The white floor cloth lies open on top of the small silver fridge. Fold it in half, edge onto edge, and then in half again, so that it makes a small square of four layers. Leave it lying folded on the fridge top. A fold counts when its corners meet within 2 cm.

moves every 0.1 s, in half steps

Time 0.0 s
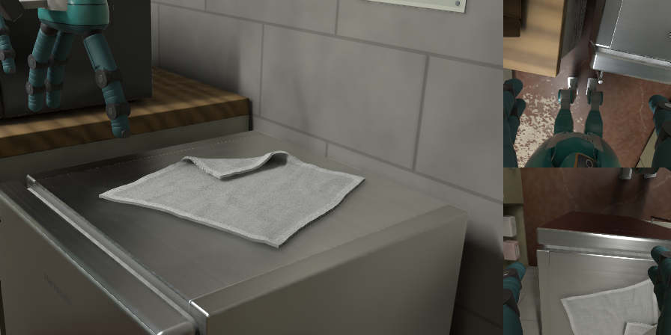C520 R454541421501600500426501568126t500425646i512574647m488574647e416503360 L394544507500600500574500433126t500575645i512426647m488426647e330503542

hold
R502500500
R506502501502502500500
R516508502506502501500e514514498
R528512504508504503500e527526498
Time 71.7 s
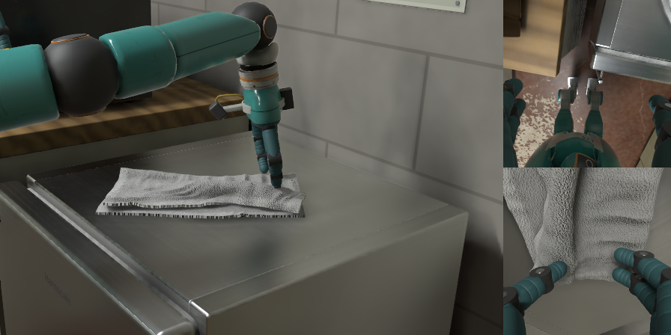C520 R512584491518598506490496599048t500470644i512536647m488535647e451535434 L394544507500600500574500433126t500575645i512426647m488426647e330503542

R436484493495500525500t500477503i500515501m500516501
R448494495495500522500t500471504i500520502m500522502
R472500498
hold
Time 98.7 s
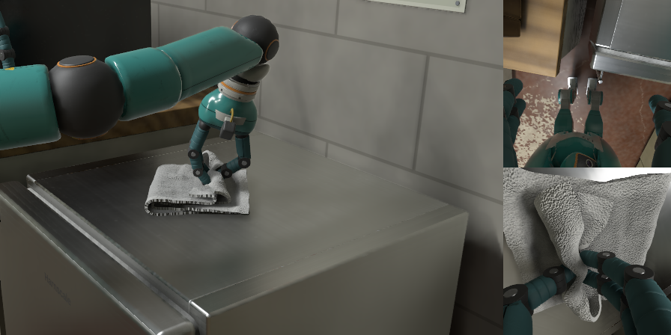C520 R486586493472595515404473491001t500482643i512500645m488499645e453541430 L394544507500600500574500433126t500575645i512426647m488426647e330503542

hold
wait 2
Rt500523489i500483490m500483489
Rt500512496i500498497m500498496
Rt500499501i500516501m500517501
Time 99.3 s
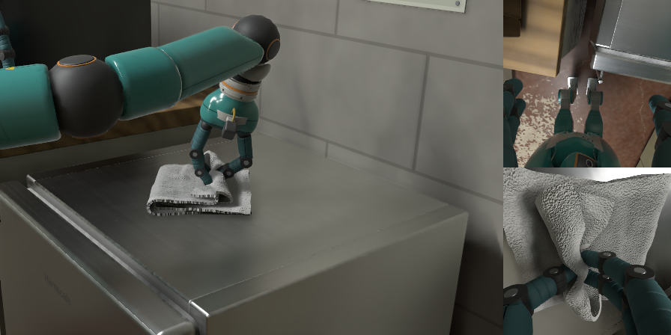C520 R486586493472595515404473491002t500483643i512502645m488502645e453541430 L394544507500600500574500433126t500575645i512426647m488426647e330503542

Rt500494502i500522501m500523501
Rt500491503i500522501m500522501
Ri500514501
Rt500497501i500505501m500505501
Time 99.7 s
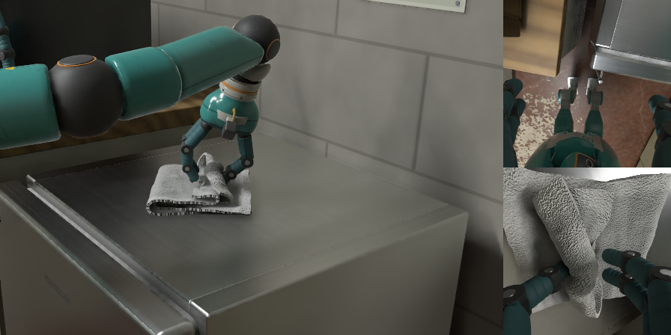C520 R486586493472595515404473491032t500475646i512524646m488524646e453541430 L394544507500600500574500433126t500575645i512426647m488426647e330503542

hold
Rt500501499i500498500m500498500
hold
Rt500501500
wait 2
R512500500497500494500t500498500i500502500m500502500
R524498499496502485500
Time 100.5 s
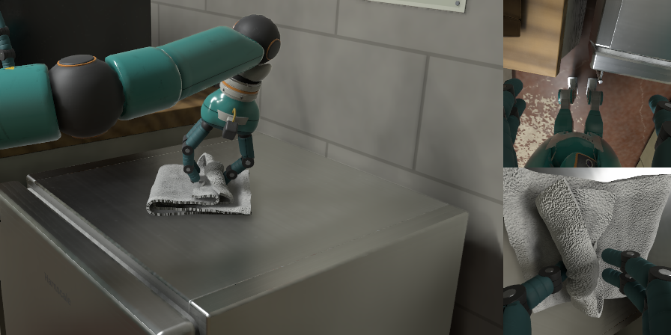C520 R487586493474595514404475491030t500476646i512523647m488523647e452541431 L394544507500600500574500433126t500575645i512426647m488426647e330503542

R532498500495504479500
R536498499493504475500
R536496499491504475500
R538496499491504475500
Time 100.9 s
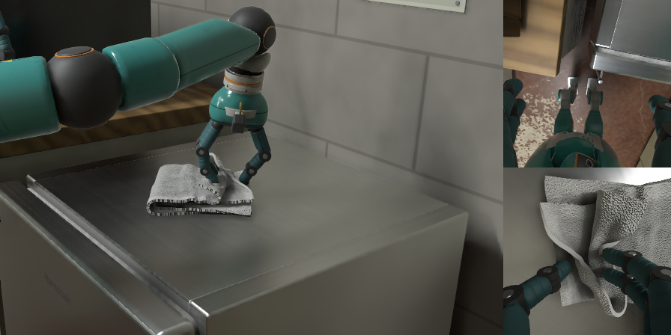C520 R494586492488599510401489494034t500474646i512525647m488525647e452538432 L394544507500600500574500433126t500575645i512426647m488426647e330503542

R538496501494504473500
R536492501496504473500t500496500i500504500m500504500
R532478500498502482500t500492500i500508500m500508500
R524460503501500492500
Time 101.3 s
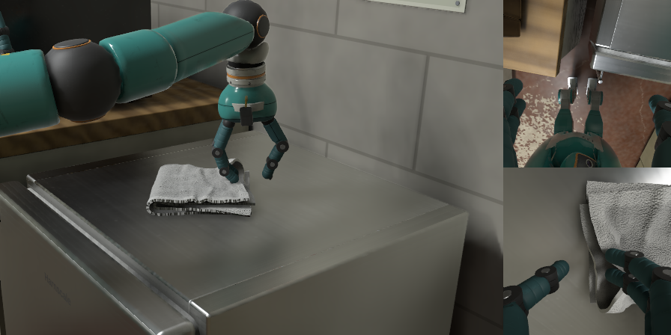C520 R504583492508600506400508497040t500471646i512528647m488528647e451536433 L394544507500600500574500433126t500575645i512426647m488426647e330503542

R499440506500500498500
R473430506498500502500
R451432507495500505500
R436444509493500509500
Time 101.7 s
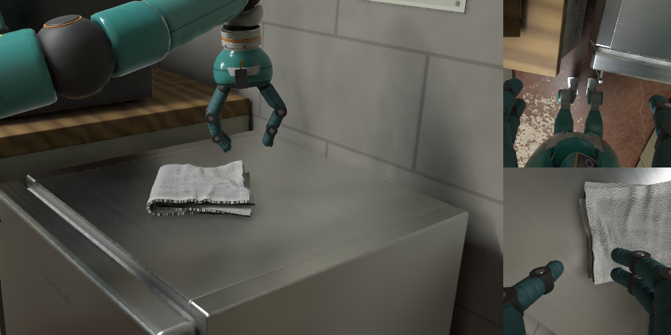C520 R501571493508600505400508497049t500466646i512533647m488533647e449530435 L394544507500600500574500433126t500575645i512426647m488426647e330503542

R426456510495500509500
R420464509495500507500
R421474505497500506500e503478478
R426484508497500506500e500484482
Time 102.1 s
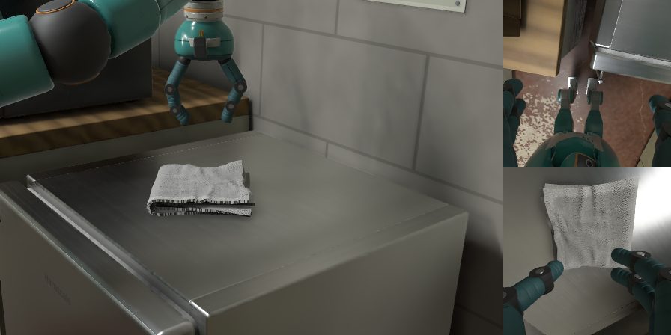C520 R482561496502600501400502497050t500466646i512533647m488533647e449525432 L394544507500600500574500433126t500575645i512426647m488426647e330503542

R443490506
R459496506497500504500
R477498503
hold
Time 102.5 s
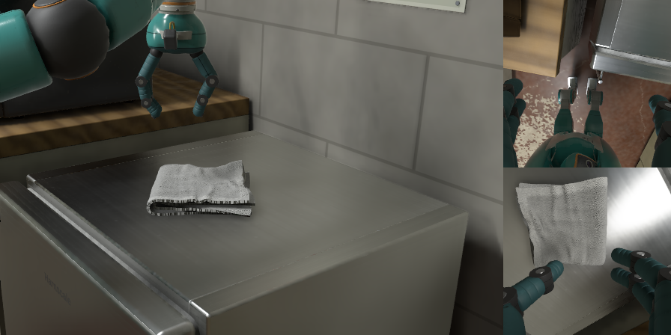C520 R473560497500600499400500497050t500466646i512533647m488533647e449524430 L394544507500600500574500433126t500575645i512426647m488426647e330503542

hold
hold
R508504499502510500500t500492500i500508500m500508500
R516508498502520500500
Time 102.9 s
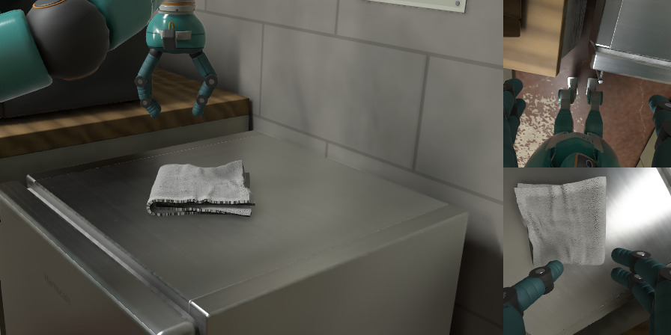C520 R473560497500600500400500500052t500465646i512534647m488534647e449524430 L394544507500600500574500433126t500575645i512426647m488426647e330502542

R525514495504530501500t500493500
R529518496504536499500
R537520495504544499500
R541520494504550499500
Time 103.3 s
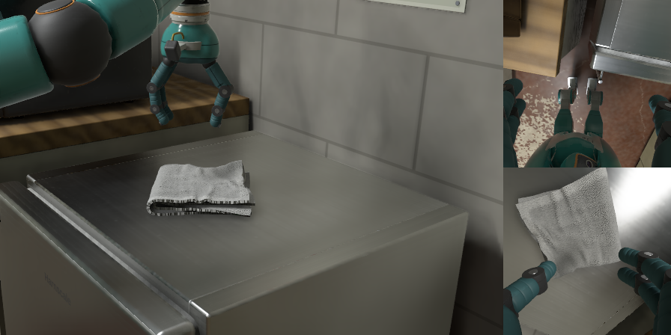C520 R479563496501600503404500527065t500458646i512540647m488540647e450526429 L394544507500600500574500433126t500575645i512426647m488426647e330502542

R541522494506554499500
R541524494506554499500
R541522496506552499500
R541522496506552497500
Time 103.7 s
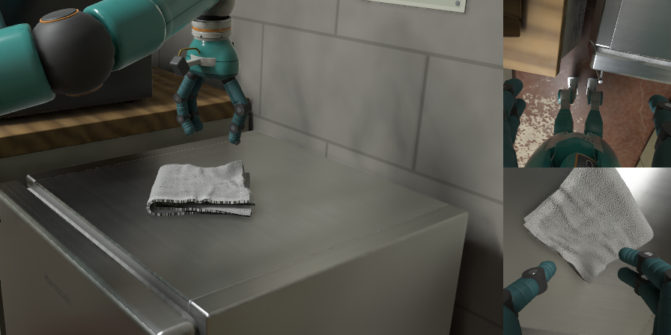C520 R487568495503600506419499559065t500458646i512541647m488541647e451528428 L394544507500600500574500433126t500575645i512426647m488426647e330502542

R541524494505552497500
R541522494504552499500
R539522495506552499500
R539522495506550499500
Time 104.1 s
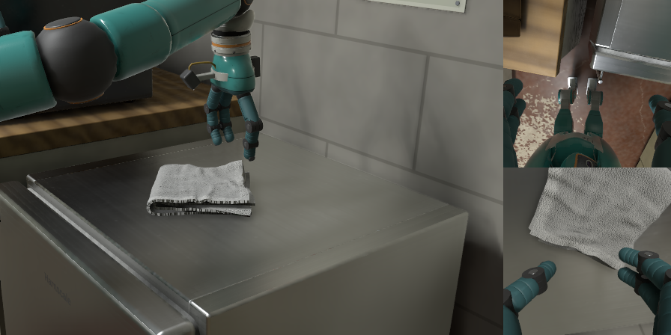C520 R496573493507599508448497585065t500458646i512541647m488541647e451531429 L394544507500600500574500433126t500575645i512426647m488426647e330502542

R535518495504542499500
R529514498504534499500
R520510499502528498500
R514508498502520498500
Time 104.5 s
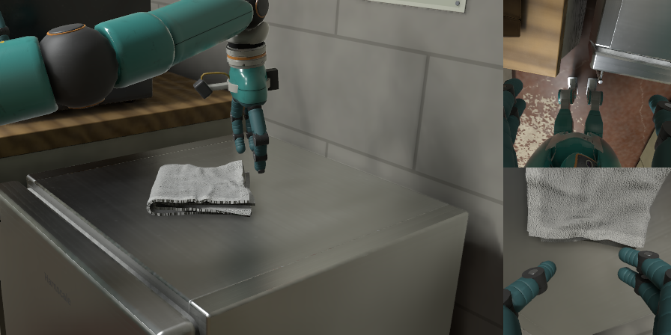C520 R504577492510599508478494597065t500458646i512541647m488541647e451532432 L394544507500600500574500433126t500575645i512426647m488426647e330502542

R508504499502510500500
R504502499500504500500
hold
hold
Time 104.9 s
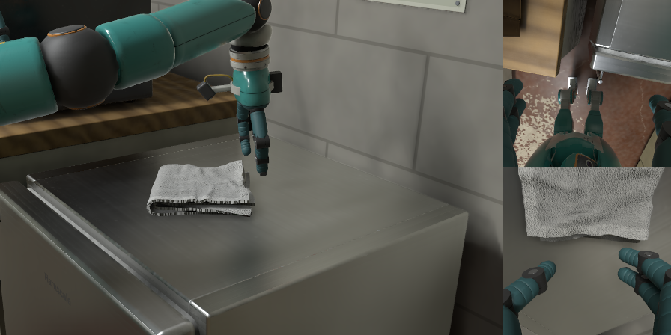C520 R505577492511599508483493598065t500458646i512541647m488541647e451533432 L394544507500600500574500433126t500575645i512426647m488426647e330502542

R493512505500490502500t500497500i500503500m500503500
R486526510501484504500
R486538512502488502500t500498500i500502500m500502500
R489538509500498500500
